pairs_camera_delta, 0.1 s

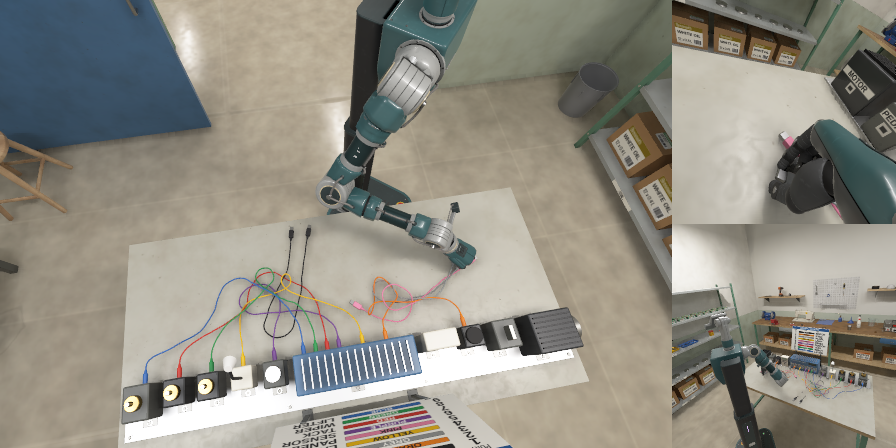R 406 97 1185, 9 20 98, 89 42 -17, 6, tips 16 31 125, 16 61 125, 6 43 74, -10 40 66, -21 39 59. Base. Camera 1142, 1 -39 -92

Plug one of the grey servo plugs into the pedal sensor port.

position x=+0 y=+1 z=+1 grip=-6 thumb thumb_x=-1 thumb_y=+5 thumb_z=+0 index index_x=+0 index_y=-4 index_z=+0 middle middle_x=+0 middle_y=+0 middle_z=+0 ring ring_x=+0 ring_y=+0 ring_z=-1 little little_x=+0 little_y=+0 little_z=+0 | base forward=+0 left=+0 turn_left=+0.0
